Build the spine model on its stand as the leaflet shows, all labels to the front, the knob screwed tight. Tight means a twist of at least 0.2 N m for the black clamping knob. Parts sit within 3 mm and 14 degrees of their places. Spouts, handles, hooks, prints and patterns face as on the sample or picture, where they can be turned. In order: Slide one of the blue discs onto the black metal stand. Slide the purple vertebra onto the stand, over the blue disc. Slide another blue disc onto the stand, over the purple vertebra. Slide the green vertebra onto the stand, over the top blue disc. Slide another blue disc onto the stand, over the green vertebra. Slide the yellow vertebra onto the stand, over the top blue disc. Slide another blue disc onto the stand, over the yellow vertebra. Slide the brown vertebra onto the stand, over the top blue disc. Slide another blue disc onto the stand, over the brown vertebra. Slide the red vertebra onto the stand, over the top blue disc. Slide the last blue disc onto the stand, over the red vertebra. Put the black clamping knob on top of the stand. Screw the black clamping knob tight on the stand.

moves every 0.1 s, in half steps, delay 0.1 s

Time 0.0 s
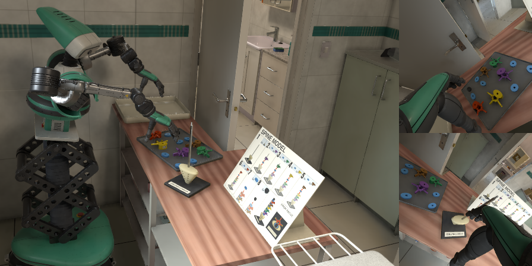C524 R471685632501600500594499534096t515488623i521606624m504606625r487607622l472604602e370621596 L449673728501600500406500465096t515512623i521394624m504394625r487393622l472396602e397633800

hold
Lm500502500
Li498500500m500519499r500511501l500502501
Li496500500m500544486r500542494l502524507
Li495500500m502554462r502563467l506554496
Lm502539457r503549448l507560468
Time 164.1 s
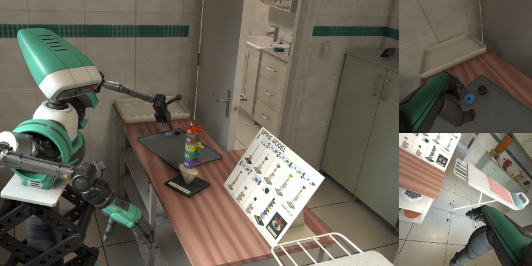C524 R463685472501600500600499501096t515488623i521606624m504606625r487607622l472604602e355621472 L473725754535593514538500408027t515482624i515424625m506457574r490460566l479461560e385658714

L494526518
L498512507
L498502501501500502500
hold
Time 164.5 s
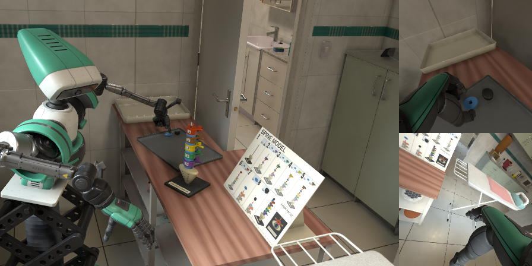C524 R463685472501600500600499501096t515488623i521606624m504606625r487607622l472604602e355621472 L472730757534593515541500409027t515482624i515424625m506457574r490460566l479461560e386658714

hold
L500508503
L499520506
L499528506
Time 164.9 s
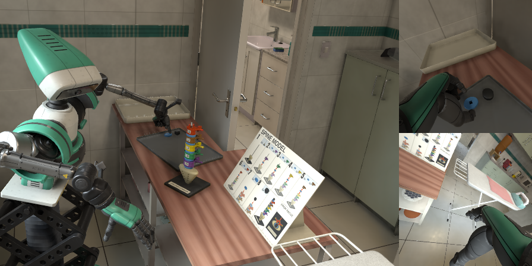C524 R463685472501600500600499501096t515488623i521606624m504606625r487607622l472604602e355621472 L472730757534593516542500409027t515482624i515424625m506457574r490460566l479461560e387659714

L500530503
L498526501
L498520501500498500500
hold
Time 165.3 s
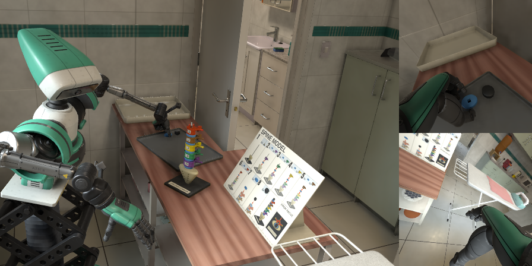C524 R463685472501600500600499501096t515488623i521606624m504606625r487607622l472604602e355621472 L472736758533593516542500409027t515482624i515424625m506457574r490460566l479461560e388660714

hold
L500502500
Lt500494500i500505500
L500504500t500488500i500510500
Li500511500
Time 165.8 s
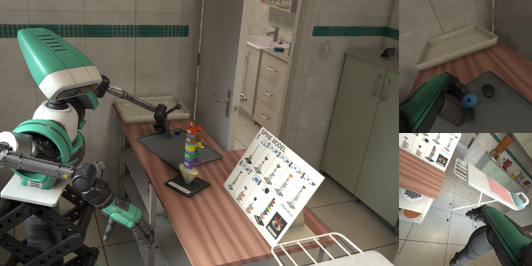C524 R462685472501600500600499501096t515488623i521606624m504606625r487607622l472604602e355621472 L472737758534593516542500409026t515482624i515425625m506457574r490460566l479461560e389661714

L500504500500500500500t499496499i500503499r500500499
Lt499491498i501507498m500500497r500500497l500500498
Lt500485496i502513496l501500497
Li502513497m500500497r500500497
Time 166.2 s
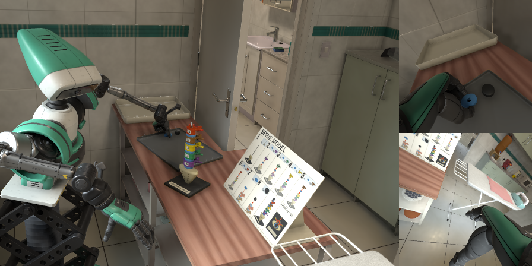C524 R462685472501600500600499501096t515488623i521606624m504606625r487607622l472604602e355621472 L472737758534593516542500409016t516475624i515432625m506457574r490460565l479461559e389661714

Lt500484496i502513497m500500497r500500497l501499497
Lt500485496m500500497r500500497
Lm500500497r500500497l500500498
Li501514496m500500497r500500497l500500498
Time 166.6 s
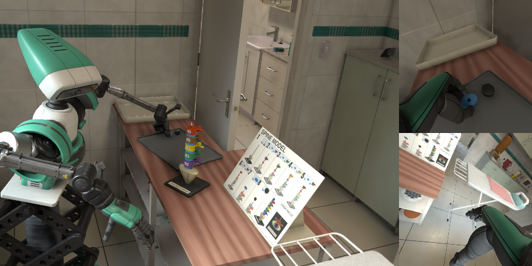C524 R462685472501600500600499501096t515488623i521606624m504606625r487607622l472604602e355621472 L472737758534593516542500409014t516473624i516433625m506457569r490460561l479460555e389661714

L500492503t500488497i501511497m500500497l500500498
L500476503t500491498i501509498m500500497r500499497l500499498
L502446496500504500500t500494499i501506499m500500497l500499498
L503416485500512500500t500497500i500502500m500499499r500498499l500499499
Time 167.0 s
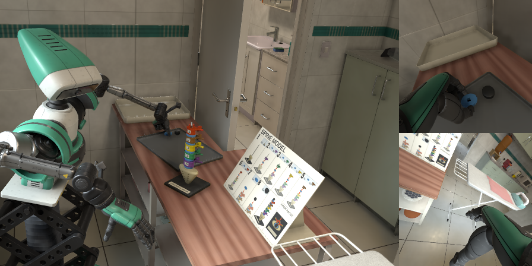C524 R463685472501600500600499501096t515488623i521606624m504606625r487607622l472604602e355621472 L472734758534593516542500409014t516473624i515432625m506457565r490459558l479459552e388660714

L508402458500520500500m500499501r500499501l500500501
L516408426500526500500i500503499m500500503r500499502
L523420403500530500500r500500502l501501502
L525426393500532500500
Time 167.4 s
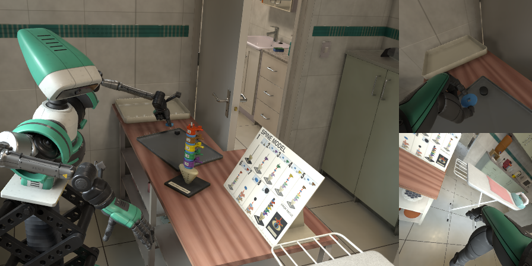C524 R462685472501600500600499501096t515488623i521606624m504606625r487607622l472604602e355621472 L474716747536593511528500404016t516474625i515431625m506456566r490458558l478459553e381655714

L524428392500532500500
L524430392497530500500t500495499i500505500m500500501r499500501
L526430391497530500500i501506499
L526430388498532501500t500494499
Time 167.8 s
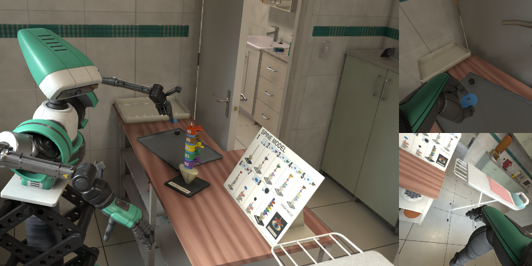C524 R462685472501600500600499501096t515488623i521606624m504606625r487607622l472604602e355621472 L479701725537593503507500400015t516474625i515431625m507456567r490458560l479460554e378652714

L525428389500532500500
L526428391500532500500
L526428391497532500500
L526430391497532500500
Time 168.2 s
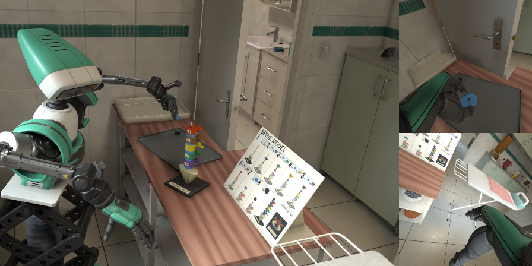C524 R463685472501600500600499501096t515488623i521606624m504606625r487607622l472604602e355621472 L483686702537593495485501401015t516474625i515432625m506456567r490458560l479460554e383654714

L526430391498530501500
L526430391500530500500e580508488
L527430392500532500500
L527428392500532500500
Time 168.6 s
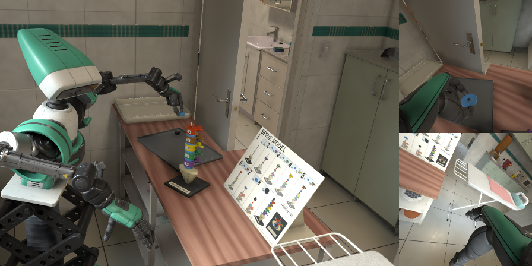C524 R463685472501600500600499501096t515488623i521606624m504606625r487607622l472604602e355621472 L488672679535593487464500407015t516474625i515432625m506456567r490458560l479460554e397657713

L525434389498530501500
L525442386497530500500e592488458
L525462389499528498500e579488458
L523486400500524500500e564494462
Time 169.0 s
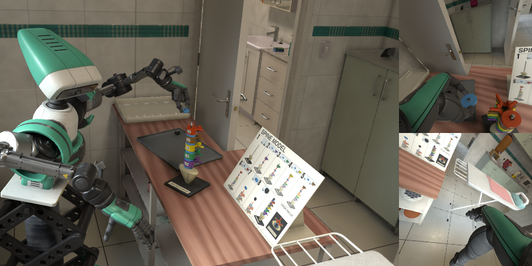C524 R463685472500600500600500501096t515488623i521606624m504606625r487607622l472604602e355621473 L494659653530593479443500418015t516474625i515432625m506456567r490458560l479460554e420655703

L518504422500518500500e545496470
L512514447t501495499e525494483
L506512472i500504500e509490493
L501506489
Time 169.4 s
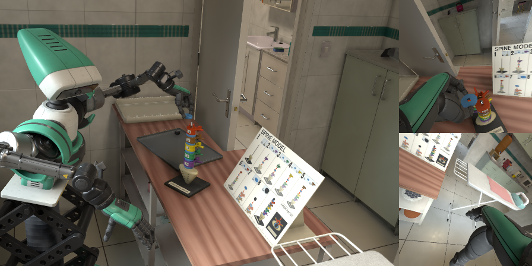C524 R463685472501600500600499501096t515488623i521606624m504606625r487607622l472604602e355621472 L496660641528593477436500423015t516474625i515432625m506456567r490458560l479460554e427654699

Li500505499
hold
hold
L502500499
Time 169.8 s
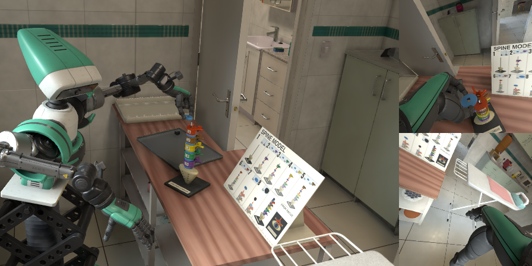C524 R463685472501600500600499501096t515488623i521606624m504606625r487607622l472604602e355621472 L496661641529593476437500423015t516474625i515432625m507456567r490458560l479460554e427653698

L505500496
L507500492
L508500491500502500500
L508498491
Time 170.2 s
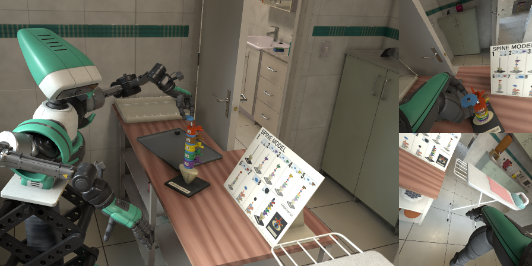C524 R463685472501600500600499501096t515488623i521606624m504606625r487607622l472604602e355621472 L497661640528593476436500423015t516474625i515432625m507456567r490458560l479460554e428653698

L509498493
L507500492
L507500492
L507500492
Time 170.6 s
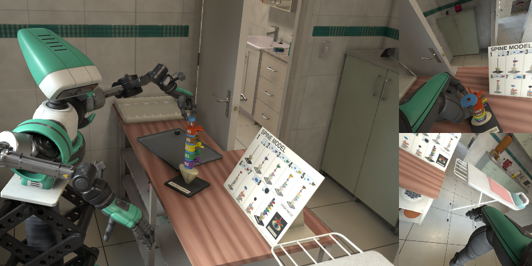C524 R463685472501600500600499501096t515488623i521606624m504606625r487607622l472604602e355621472 L499661638528593476436500423015t516474625i515432625m507456567r490458560l479460554e430653696

L508498491
L507502492
L505506496
L502508499
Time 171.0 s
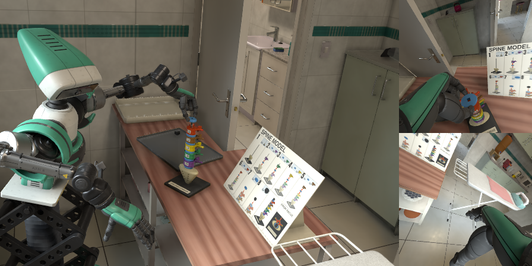C524 R463685472501600500600499501096t515488623i521606624m504606625r487607622l472604602e355621472 L500661636528593476436500423015t516474625i515432625m507456567r490458560l479460554e431653695

L500510500
L500510500
L500512500
L500510500
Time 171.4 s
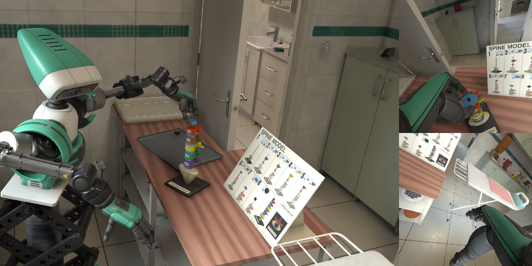C524 R463685472501600500600499501096t515488623i521606624m504606625r487607622l472604602e355621472 L501663636528593476436500423015t516474625i515432625m507456567r490458560l479460554e431654695

L500510500
L500510500
L499512498
L499512498
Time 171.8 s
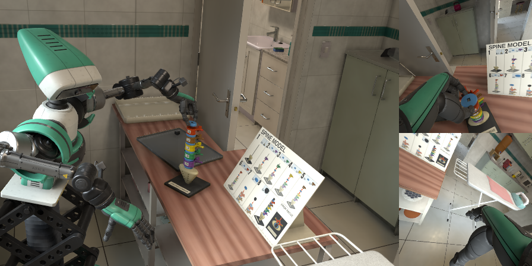C524 R463685472501600500600499501096t515488623i521606624m504606625r487607622l472604602e355621472 L501665636528593476436500423015t516474625i515432625m507456567r490458560l479460554e431655695

L500512500
L500510500
L498510501
L498508501
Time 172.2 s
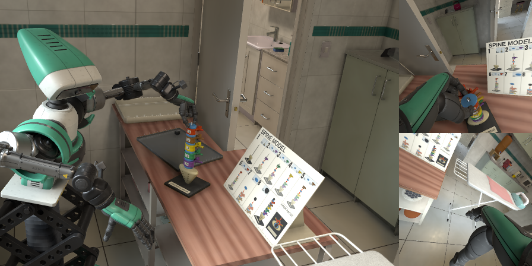C524 R463685472501600500600499501096t515488623i521606624m504606625r487607622l472604602e355621472 L501668636528593476436500423015t516474625i515432625m507456567r490458560l479460554e430656696

hold
Lt499495499l500500501
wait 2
L501502502500510500500
L501500502500520500500i501506499l501500500
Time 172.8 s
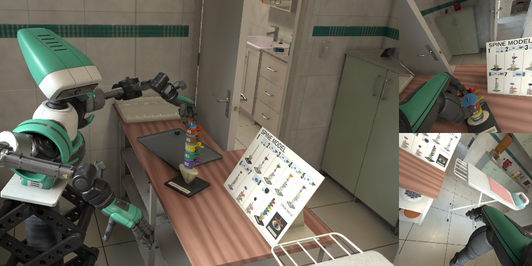C524 R462685472501600500600499501096t515488623i521606624m504606625r487607622l472604602e355621472 L501668636529593476436500423015t516474625i515432625m507456567r490458560l478460555e430656696

L501500502500528500500
L501500502500530500500l501500499
L501502502498524501500l500500499
Lt499496499i500504499
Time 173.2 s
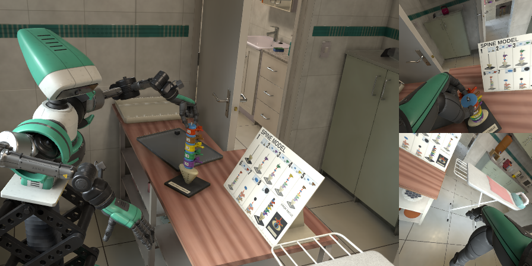C524 R462685472501600500600499501096t515488623i521606624m504606625r487607622l472604602e355621472 L501668636524593472424500435015t516474625i515432625m507456567r490458560l479460555e426657699

L500504500500504500500t500499500i500501500l500500501
Lt500501500i500499500
L500502500t500502500i500499500
Lt500502500i500498500
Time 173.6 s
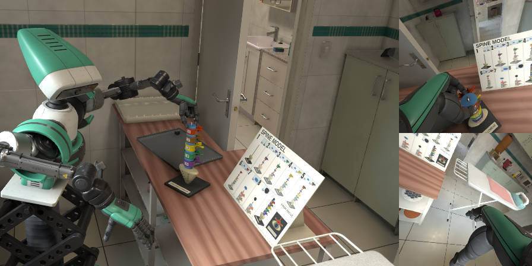C524 R463685472501600500600499501096t515488623i521606624m504606625r487607622l472604602e355621472 L501669636522593470420500440016t516474625i515431625m507456567r490458560l478460555e425658700

Lt500503500i500498500
Lt500506500i500495500m500500501r500500501
Lt499507500i500495500m500500504r500501503l500500502
Lt499505500m500500505r500502503
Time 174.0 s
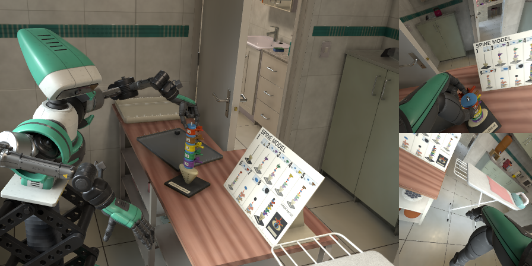C524 R463685472501600500600499501096t515488623i521606624m504606625r487607622l472604602e355621472 L501669636522593470420500440023t516479625i515426625m507456568r490458561l478460555e425658700

Lm500500504r500501503
Lm500500503l501500502
Lr500500502
hold
Ll500501501
hold
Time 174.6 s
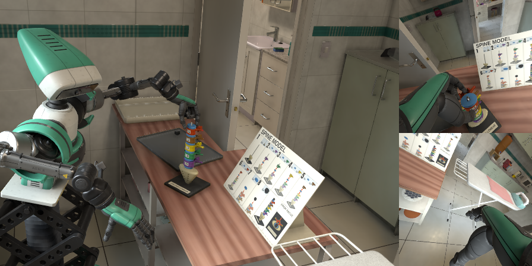C524 R463685472501600500600499501096t515488623i521606624m504606625r487607622l472604602e355621472 L501669636522593470420500440028t515483625i515424625m507457574r490460566l478461559e425658700

hold
L498482501e502488499
L498460504l501500500e505480496
L495436507e506474495
L492424509
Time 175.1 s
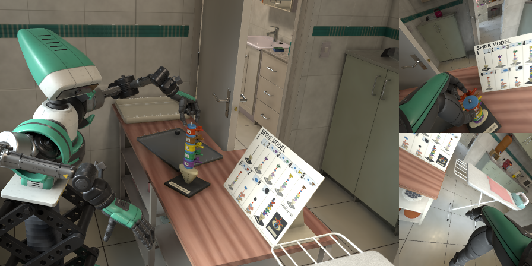C524 R463685472501600500600499501096t515488623i521606624m504606625r487607622l472604602e355621472 L501664637522593470420500440028t515483625i515424625m507457574r490460566l479461559e425656700

L493432508
L497452505
L498476501
hold
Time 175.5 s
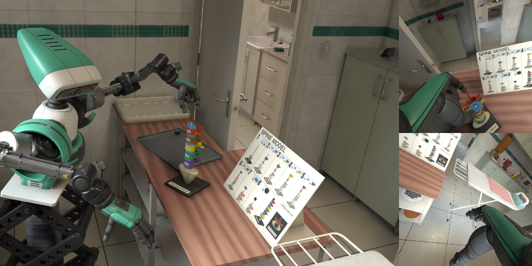C524 R462685472501600500600499501096t515488623i521606624m504606625r487607622l472604602e355621472 L499651638522593470420500440028t515483625i515424625m507457574r490460566l479461559e427651698

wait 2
Lt500503500i501495501m499500504
Lt500512501i503486502m499495523
Lt500521500i505480501m498472544
Lt500524498i506477497m498448542
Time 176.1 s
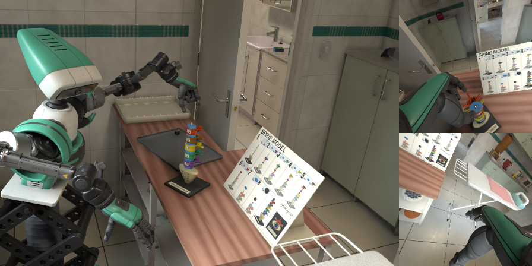C524 R463685472501600500600499501096t515488623i521606624m504606625r487607622l472604602e355621472 L499651638522593470420500440036t515487625i516417627m507457583r490460566l479461559e427651698

Lt500517497i506485497m499448524
Lt500509498m503465506
Lm503484500
Lm502494500
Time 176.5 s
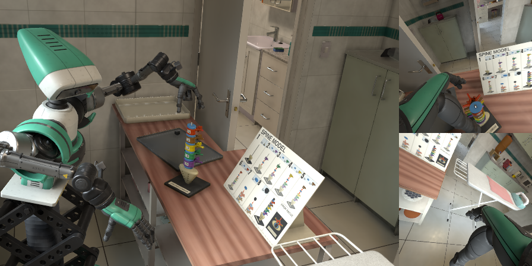C524 R463685472501600500600499501096t515488623i521606624m504606625r487607622l472604602e355621472 L499651638522593470420500440096t515511623i523396625m504400626r490460566l479461559e427651698

hold
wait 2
Ri499500500m500493500r500499500
Ri497500500m500467494r500480501l501492504
Ri495500500m501445473r501448487l503463506
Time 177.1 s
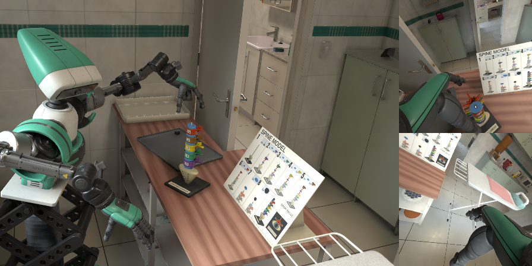C524 R463685472501600500600499501096t515488623i520606624m504601625r487605622l472604602e355621472 L499651638522593470420500440096t515512623i524395625m506394625r490460566l479461559e427651698

Rm502451457r502438457l507439486
Ri497500500m502474462r502461448l506449460
Rm501493480r502488463l504476457
Rm500498493r501499488l500497473
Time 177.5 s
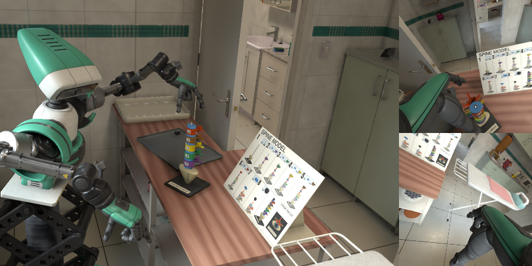C524 R463685472501600500600499501072t515488623i516605624m506544581r490540575l479539578e355621472 L499651638522593470420500440096t515512623i524395625m506394625r490460566l479461559e427651698

Rm500500495r500500498l500500490
Rt500502501i500493502r500500497l500500495 L500500503t500493502i500503501m500503500
Rt500508501i500488501 L496508518501502502500t500487502i500509501m500508500
Rt500512501i500485501 L495520539t500485501i500512501m500512500
